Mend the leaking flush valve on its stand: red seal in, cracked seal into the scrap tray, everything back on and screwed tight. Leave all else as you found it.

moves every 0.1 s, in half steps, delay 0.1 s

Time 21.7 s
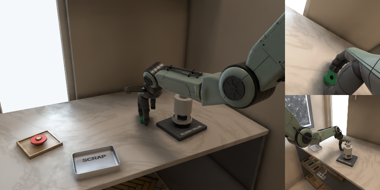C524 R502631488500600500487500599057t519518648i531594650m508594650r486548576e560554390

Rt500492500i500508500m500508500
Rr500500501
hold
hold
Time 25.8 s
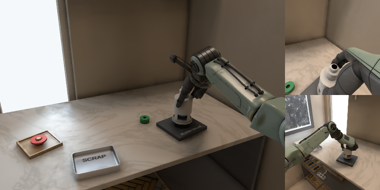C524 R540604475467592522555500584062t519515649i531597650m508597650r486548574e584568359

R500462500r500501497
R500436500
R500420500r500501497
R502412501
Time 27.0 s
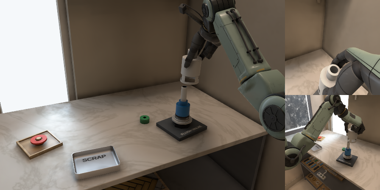C524 R547567481466591522555500583062t519515649i531597650m508597650r486552567e580565374

R560566542501524498500
R551580534501532498500
R543584530501532498500
R543586530503532499500
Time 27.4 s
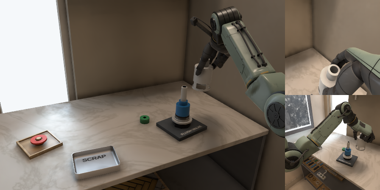C524 R561581491470592526567501574062t519515649i531597650m508597650r486552567e583565375

R543588530503532499500
R539584526500528500500
R529574519501522498500
R517566512503514499500
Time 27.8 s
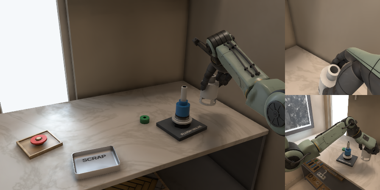C524 R571600498476592532582501558062t519516649i531597650m508597650r486552567e583564376

R506566505
R504556500
R501538498
R501520498
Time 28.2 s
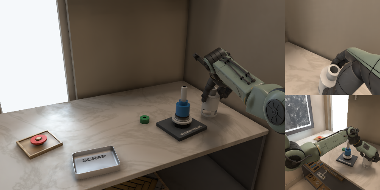C524 R573613500478591534585501552062t519516649i531597650m508597650r486552567e583564377

R498508499
hold
hold
hold
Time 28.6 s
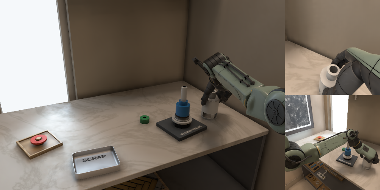C524 R573616499479591535585500552062t519515649i531597650m508597650r486552567e583564377

R500500500t501510499i500495499m500495499
Rt499500500i500499500m500499500
Rt500499500i500501500m500501500
hold
Rt501500500i500501500m500501500
Ri500501500m500502500
Rt500495500i500505500m500505500r500500501
R500498500t500491500i500508500m500508500r500498505
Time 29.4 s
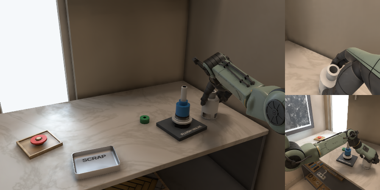C524 R573616499479591534585500552067t519513649i531599650m508599650r486552567e583564377

Rt500489500i500510500m500510500r500499506
Rt500491500i500509500m500509500r500499506
R501500498t500501500i499500500m500501500r500499506
R508488488t500499500i499501500m500501500r500498505
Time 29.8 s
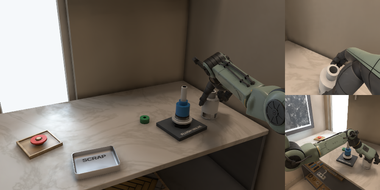C524 R573616499479591535585500552089t519502649i531610650m508610650r486551573e583564377

R516474474t500497500i500503500m500503500r500498504
R523460462
R527454453m500503500
R521460448i500501500r500500501
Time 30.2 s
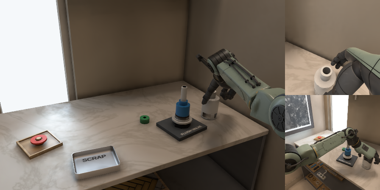C524 R576611494479591535585500552094t519499649i531613650m508613650r486548579e585566372

R507470446500496500500
R485486441503492503500
R464498434505488504500
R448506431505484504500
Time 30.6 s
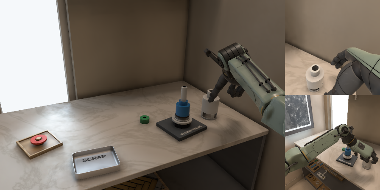C524 R578604482477591535584500555096t519499649i531614650m508614650r486548580e588568359

R438506433506482505500
R426508445506480505500
R419508460506480507500
R429508477506482507500
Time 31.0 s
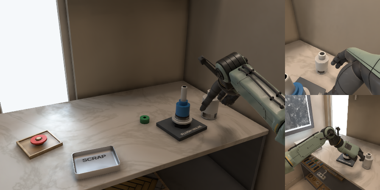C524 R564605468470588536576500565096t519499649i531614650m508614650r486548580e591569345

R445506491506486507500
R466502498502492505500
hold
hold
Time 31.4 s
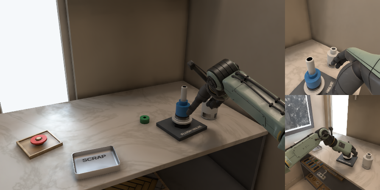C524 R552606464463586536569500572096t519499649i531614650m508614650r486548580e593569343

hold
R485508513t500501500i500499500m500499500
R470516528500498500500t500504500i500495500m500495500
R461520538t500508500i500492500m500492500
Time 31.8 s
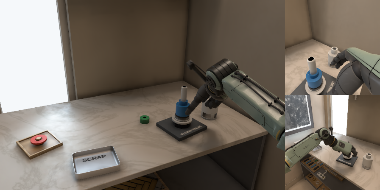C524 R550606465462586535569500572096t519499649i531613650m508613650r486548580e592569344

R461522539t500510500i500490500m500490500
R466518533t500511500i500490500m500490500
R474512524t500511500i500490500m500489500
R486506511t500510500i500489500m500489500
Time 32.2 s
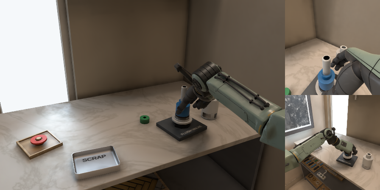C524 R542611474462586535568500573074t519509649i531602650m508602650r486548580e587569353

Rt500510500i500489500m500489500
R500500500t500509500i500490500m500494500
Rt500508500i500495500m500495500
Rt500500499i500499500m500499500
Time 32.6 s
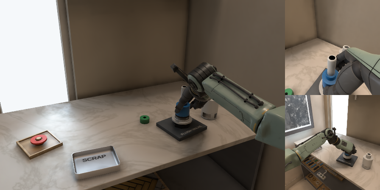C524 R540612475462586535568500573049t519521649i531589650m508590650r486548580e586569355

Rt501507499i499496499m500495499r500501498
Rt501515497i499492498m500492497r500500496
Rt502518497i499491498m500491497
Rt501520496i499490498m500490497r500500497
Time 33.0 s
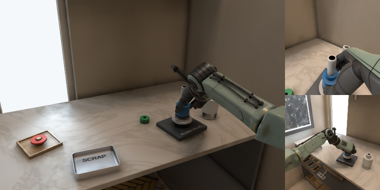C524 R540612475462586535568500573047t519522648i531587650m508588649r486549577e586569355

R500496500r500500497
R500476500t501519497r500500497
R500450500m499490498r500501497
R500428500r500501497
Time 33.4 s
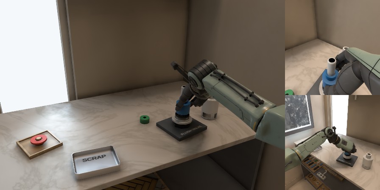C524 R540608475462586535568500573046t519522648i531587650m508588649r486548573e586569355

R500416500
R500412500r500501497
R500412500
R496418498
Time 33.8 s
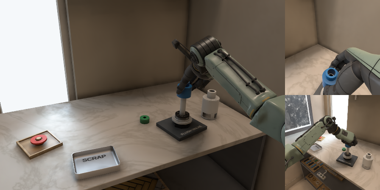C524 R540590475462586535568500573046t519522649i531587650m508587650r486550570e584568358

R491430496r500501498
R472456485
R452486474
R436516467500496500500
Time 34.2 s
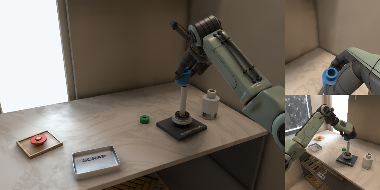C524 R536577473462586535568500573046t519522649i531587650m508587650r486551567e581568362

R429542462500492500500
R435566464500486500500
R445578471500482500500
R452584474499480502500
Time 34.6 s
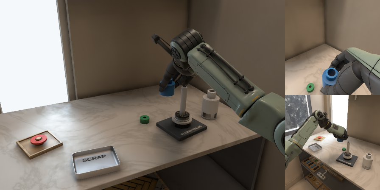C524 R521588465460586532563500578046t519522649i531587650m508587650r486551567e581568359

R454586475501480503500
R455586473502482501500
R457584474500482500500
R463580479499484502500
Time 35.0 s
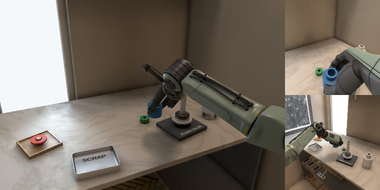C524 R511607459456586527551499586046t519522649i531587650m508587650r486551567e583569354

R475574487499488502500
R486568492
R495562496
R499546497
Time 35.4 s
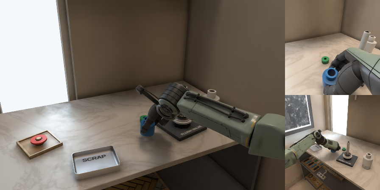C524 R505623456454586523545500589046t519522649i531587650m508587650r486551567e583569354

R500528500
hold
R502502501
hold
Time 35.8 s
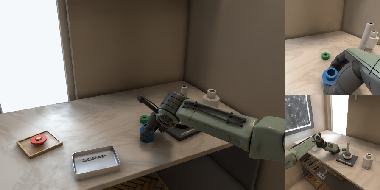C524 R505628456454586523545500589046t519522649i531587650m508587650r486551567e583569355

hold
Rt500514498i499493499m500493498
R500498500t500505500i500498500m500498500
Rt500499500i500501500m500501500
hold
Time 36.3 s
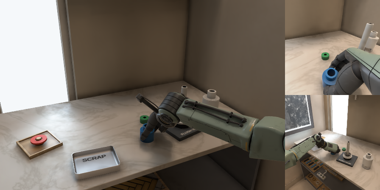C524 R505628456454586523545500589048t519521649i531588650m508588650r486551567e583569355

Ri500501500m500501500
R500500500t500499500i500501500m500501500
Rt500498500i500503500m500503500
R503498499t500494500i500507500m500508500r500499504
R511488496t500492500i500510500m500510500r500497507
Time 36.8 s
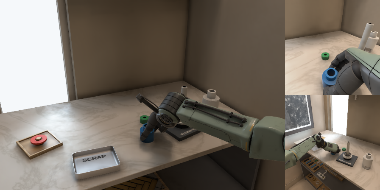C524 R505628456454586523545500589052t519519649i531590650m508590650r486551567e583569355

R520478489t500490500i500511500m500511500r500498509
R532466482t500490500i500511500m500510500r500499507
R539456480t500490500i500511500m500511500r500500505
R533460484
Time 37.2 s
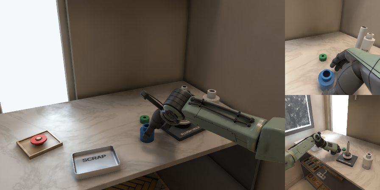C524 R510623453454586523545500589076t519508649i531603650m508603650r486549577e587569351

R523472488
R511488494r500500501
hold
hold
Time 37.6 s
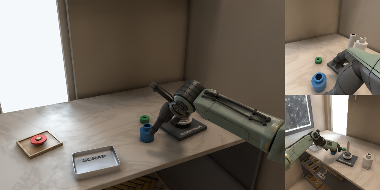C524 R515617451454586523545500589090t519501649i531610650m508611650r486548579e591569347

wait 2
Rt500499500i498503500m500493499
Rt500494500i495508500m499473490
Rt500489500i492510500m499449465
Rt500488499i492508499m500453448
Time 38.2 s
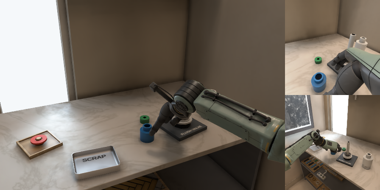C524 R515617451454586523545500589088t519499649i529614650m508599647r486548580e591569347

Ri494506498m502474458
hold
Rm500498492
Rm500500494
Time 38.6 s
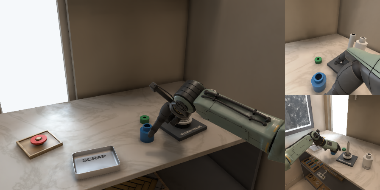C524 R515617451454586523545500589082t519488648i520624648m508553595r486548580e591569347

Rm500500496
hold
hold
R500498500
hold
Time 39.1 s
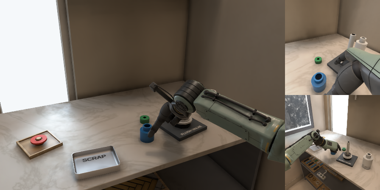C524 R515617451454586523545500589082t519487648i520625648m508552590r486548580e591569347

Re500512500
Re500522500
Re500528500
Re500530500
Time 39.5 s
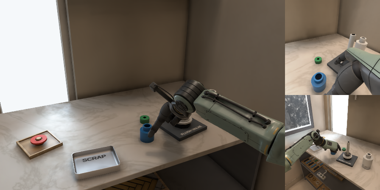C524 R515617451454586523545500589082t519487648i520625648m508552590r486548580e591572347

R500498500e499534502
Re497536503
Re497538503
Re496540505
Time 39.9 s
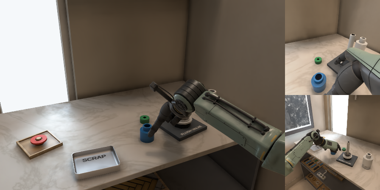C524 R515617451454586523545500589082t519487648i520625648m508552590r486548580e591579347

Re496540505
Re495540506
Re493540506
Re492540508
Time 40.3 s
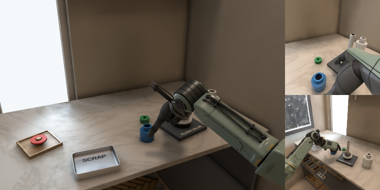C524 R515617451454586523545500589082t519487648i520625648m508552590r486548580e590588348

R499500502e492536508
Re492532508
R500502500e495526506
Re496520505
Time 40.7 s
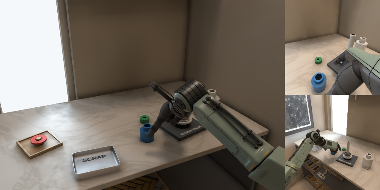C524 R515617451454586523545500589082t519487648i520625648m508552590r486548580e588596349

hold
Re499508502
hold
hold
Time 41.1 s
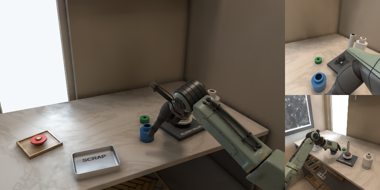C524 R515617451454586523545500589082t519487648i520625648m508552590r486548580e588599350

hold
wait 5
R525498487500504500500t501506501i500491502
R553496475500508500500t501509501
R577492471500512500500
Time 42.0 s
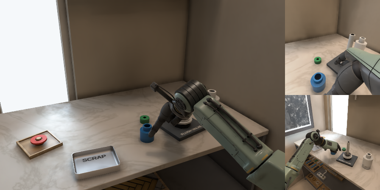C524 R517617450454586524546500589079t519489648i520623649m508552590r486548580e589599349

R594490476500516500500t500505501i500494501m500500499r500500499
R599488498500518500500t500501500i500499500m500500499r501500500
R593488526500520500500m501500500
R577488558500522500500m500500501r500500501
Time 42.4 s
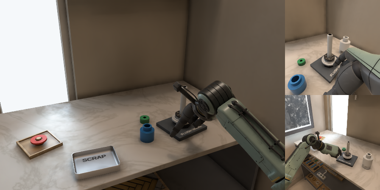C524 R537614446457585529555500583067t520497649i520614650m508552589r487548579e597599339

R557488578501520498500
R536492577499516497500
R519494561501512498500
R509496535t499500500
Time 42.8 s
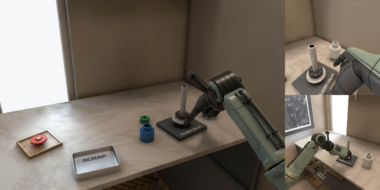C524 R550612460461585534566501575068t520497649i520615650m508552590r487548580e591599345

hold
R499498502
hold
hold
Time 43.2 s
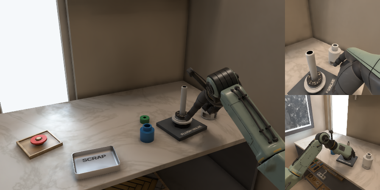C524 R551612465462585536568500573068t519497649i520615650m508552590r487548580e590599349

hold
R485510513t500503500i500497500
R471520526t500507500i500493500
R462528536498500499500t500509500i500491500
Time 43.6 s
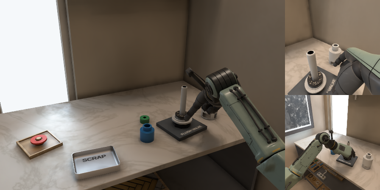C524 R550612466462585536568500573067t519497649i520614650m508552590r487548580e589599350

R461528538t500510500i500490500
R466524531t500511500i500490500
R475518522t500511500i500489500
R486508511t500510500i500489500
